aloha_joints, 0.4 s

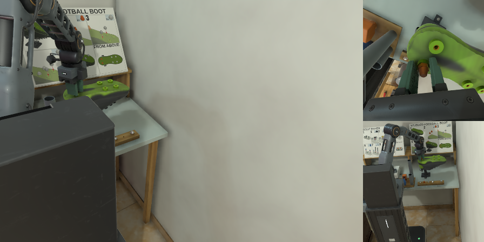R joints 38 23 108 0 49 -74, 401 -266 212, 0 0 -100, 59 -81 0, 24. Torso joints 555. Base. Camera -442 12 689, 57 -60 -57, -65 -75 14
[0.662, 0.397, 1.888, 0.000, 0.856, -1.288, 0.26, 0.555, 0.000, 0.000, 0.000]

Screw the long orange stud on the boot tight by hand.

[0.663, 0.397, 1.888, -0.001, 0.856, -1.301, 0.11, 0.555, 0.000, 0.000, 0.000]
